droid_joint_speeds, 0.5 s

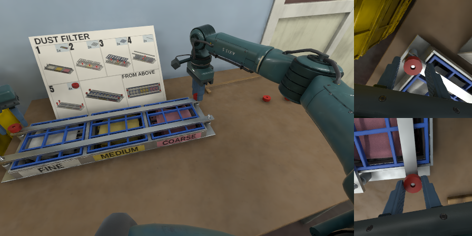R joints 84 31 -81 57 -97 92 -70, 603 -259 74, 0 -1 -100, 100 10 0, 30. L joints 88 34 -88 44 -91 89 32, 617 351 73, 0 -1 -100, 37 -93 1, 45. Torso joints 263. Base. Head -17 43. Camera 109 -24 456, 70 -22 -68, -29 -96 0

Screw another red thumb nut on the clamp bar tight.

[0.00, 0.00, 0.00, 0.00, 0.00, 0.00, 0.00, 0.86, 0.00, 0.00, 0.00, 0.00, 0.00, 0.00, 0.00, 0.72, 0.000, 0.000, 0.000, 0.000, 0.00, 0.00]
